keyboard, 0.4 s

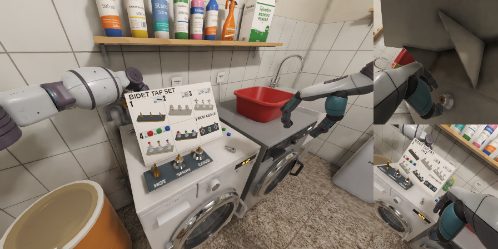R 365 212 335, 0 100 -1, -61 0 79, 47, tips 21 24 153, 30 91 155, 6 92 155. L -146 345 633, 2 97 23, -99 -1 11, 46, tips 21 -25 153, 30 -91 155, 5 -91 154. Base. Head -8 31. Camera 413, 0 52 85, 100 0 0

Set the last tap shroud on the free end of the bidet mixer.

R> x1 L> a1 f8 x1
